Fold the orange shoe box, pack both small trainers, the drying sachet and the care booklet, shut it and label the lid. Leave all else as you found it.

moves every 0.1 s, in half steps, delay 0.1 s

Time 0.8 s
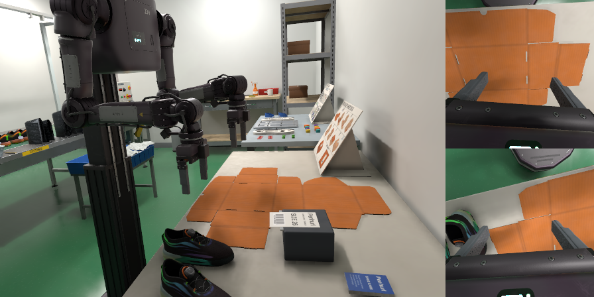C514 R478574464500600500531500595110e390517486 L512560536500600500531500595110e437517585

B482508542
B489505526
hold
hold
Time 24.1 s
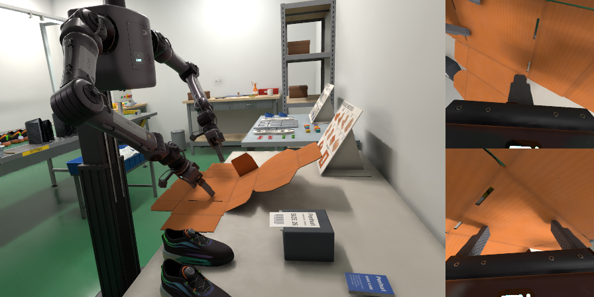C514 R477601516545583534441498581110e414506432 L493585560532578446519550584000e455488659

R507496478493526520500 L447500507500496492500
R507500475495530521500 L457502506499496493500
R508502476495532521500 L459504505500496492500
R507502475495532521500 L459504505500496492500
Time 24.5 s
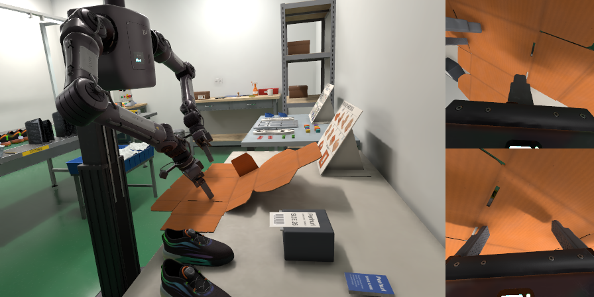C514 R479601511537590521461495592110e416507433 L482585561538577448519549585000e451489660

R505502476495532521500 L459500505500496492500
R505502476495532521500 L456502505500496492500
R505502476495530521500 L457502504499496493500e489514497
R504502475495530521500 L459502505499496493500e490514495
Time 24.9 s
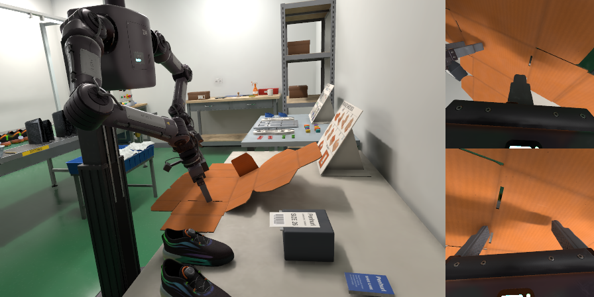C514 R480601506526596510485494599110e418511437 L473586562544574449519548586000e448491660

R505502476495532521500 L459500505500496492500
R505500476496532520500 L457502506500496492500
R504500478495530518500 L457502504500496492500
R502502479495528518500 L453508499500496492500
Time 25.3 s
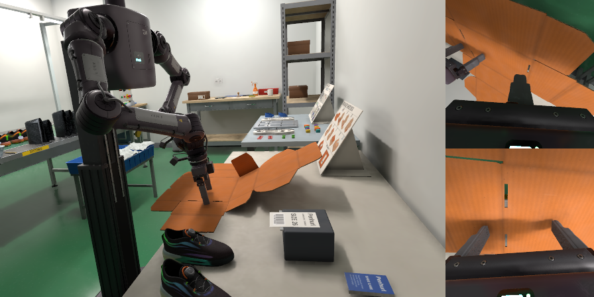C514 R482601501515599503507496600110e420514442 L466586563549572451519546586000e445494660

R502506485495522515500 L445518493500496492500
R501510489498514510500 L433532483501494489500
R500512494498506504500 L423544472502494487500
R497514497 L419552468502494487500
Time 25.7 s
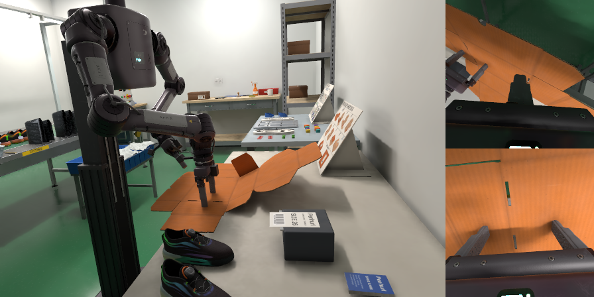C514 R483603499505600499521500598110e424517448 L451593560557568453520544587000e434508652

R499518499 L428560468501494489500e444570432
R499520499e507500499 L457572474500496492500
R499522499 L495578480
L532554485
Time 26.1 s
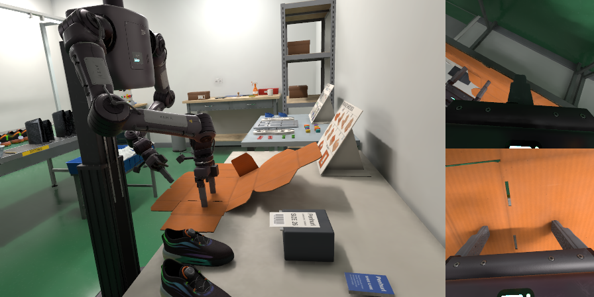C514 R483603499505600499521500598110e426517448 L441608554563564455520543588000e425520638

L552514488
L541458492
L523414495e524472538
R496522498 L533400492e529470538
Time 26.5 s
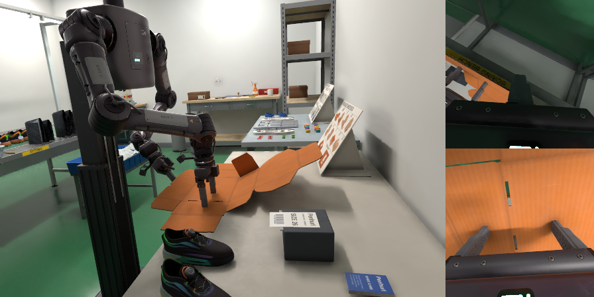C514 R483603499505600499522500598110e426517448 L449601553562564455520543588000e429518642

L552406488e534472531
L573424482e539476522
L589448479e541482512
L599478478e542488502
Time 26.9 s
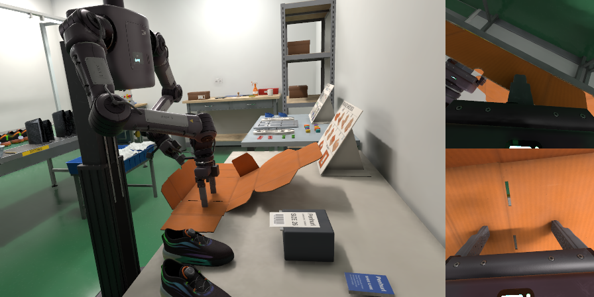C514 R483603499505600499522500598110e426517448 L460586550562565455520543588000e435513646

L600504476e541496492
L583522481e533502486
L560530489e522506485
L533520494e512504489
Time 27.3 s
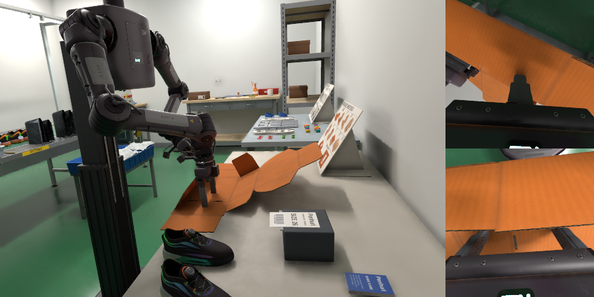C514 R483603499505600499522500598110e426517448 L480589546562564455520543588000e445512645

L514508498
hold
hold
L480484534502504509500
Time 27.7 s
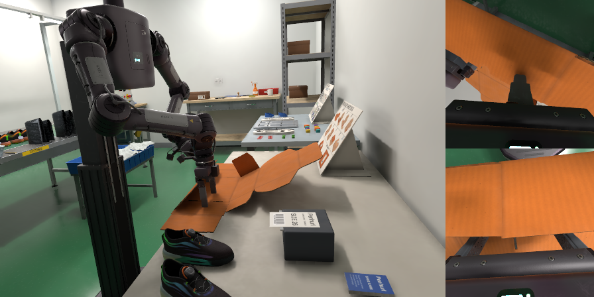C514 R483603499505600499522500598110e426517448 L481589545562564455520543588000e445512645

L454468569505510520500
L439480585506512527500
L439500585504514529500
L449524587503512527500
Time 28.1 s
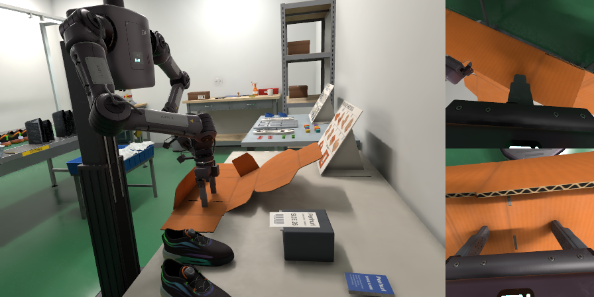C514 R483603499505600499522500598110e426517448 L471584559548574453520543588000e446499657

L468542586500510524500
L500540565499510520500
L534528537499508517500
L562516500502508517500
